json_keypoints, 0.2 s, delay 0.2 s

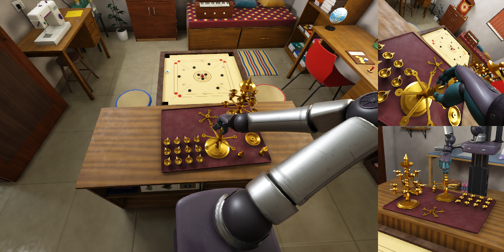R 486 -76 988, 0 0 -100, 99 12 0, 20, tips 17 29 124, 24 65 125, 6 64 125, -10 40 61, -21 40 55. Base. Head -6 54. Camera 14 145 1712, 58 -6 -81, -10 -100 0
{"arm": {"points": [486.0, -76.2, 1108.4, 466.1, -78.6, 988.4, 506.0, -73.9, 988.4], "thumb": [17.0, 29.3, 124.0], "index": [24.1, 64.5, 125.1], "middle": [6.4, 64.5, 124.6], "ring": [-9.7, 40.0, 60.8], "little": [-21.3, 39.9, 54.7]}, "base": [0.0, 0.0, 0.000], "head": [-0.099, 0.951]}

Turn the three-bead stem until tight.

{"arm": {"points": [487.3, -76.6, 1108.8, 475.7, -70.6, 988.9, 498.0, -82.2, 988.8], "thumb": [17.0, 50.3, 116.9], "index": [22.5, 54.4, 122.1], "middle": [6.1, 55.4, 121.3], "ring": [-9.7, 41.0, 57.8], "little": [-21.1, 40.6, 51.4]}, "base": [0.1, 0.0, 0.000], "head": [-0.099, 0.950]}
